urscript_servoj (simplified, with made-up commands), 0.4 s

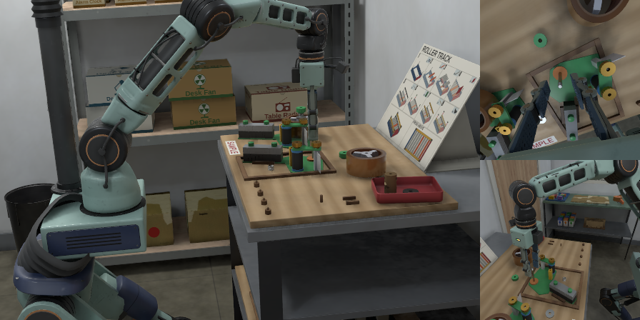R joints 5 38 45 77 -27 76 -128, 547 217 105, 0 0 -100, -20 -98 0, 43. Torso joints 219. Base. Camera 160 -1558 614, 10 95 -31, 99 -12 -5
servoj([0.0882, 0.6677, 0.7934, 1.3427, -0.4737, 1.3205, -2.2310])
rq_move(176)
set_torso([0.219])
set_base([0.000, 0.000, 0.0000])

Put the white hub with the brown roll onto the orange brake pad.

servoj([0.0826, 0.6807, 0.7428, 1.1797, -0.4449, 1.4350, -2.1353])
rq_move(152)
